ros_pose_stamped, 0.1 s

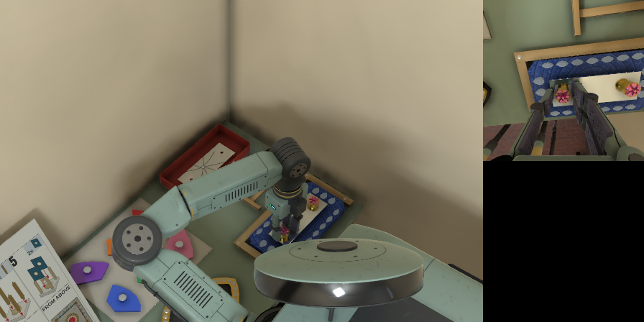R 436 -324 53, 0 0 -100, -18 -98 0, 35. Base. Camera -103 618 1559, 37 -53 -76, -81 -58 1
pose: {position: {x: 0.4364, y: -0.3240, z: 0.0531}, orientation: {x: 0.996, y: -0.091, z: 0.001, w: 0.001}}
gripper: {position: 0.0351}
base: {forward: 0.0000, left: 0.0000, turn_left: 0.000}

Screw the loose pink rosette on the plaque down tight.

pose: {position: {x: 0.4362, y: -0.3241, z: 0.0530}, orientation: {x: 0.990, y: 0.138, z: 0.001, w: 0.001}}
base: {forward: -0.0001, left: -0.0001, turn_left: 0.000}
